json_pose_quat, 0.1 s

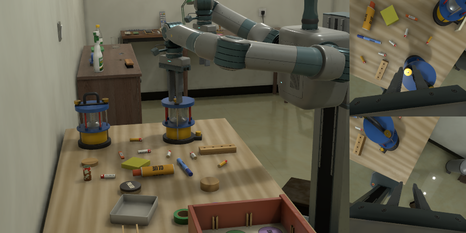R 383 -300 267, 0 0 -100, 16 -99 0, 35. L 590 -57 185, 0 0 -100, 44 -90 0, 32. Base. Camera 1108 1728 688, -26 -92 -30, -96 28 -3
{"right": {"position": [0.383, -0.300, 0.267], "rotation": [0.001, -0.997, -0.082, 0.000], "gripper": 0.035}, "left": {"position": [0.590, -0.057, 0.185], "rotation": [0.000, 0.975, 0.224, -0.002], "gripper": 0.032}, "base": [0.000, 0.000, 0.000]}

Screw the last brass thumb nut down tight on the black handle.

{"left": {"position": [0.587, -0.053, 0.184], "rotation": [0.000, 0.858, 0.514, -0.002], "gripper": 0.040}}
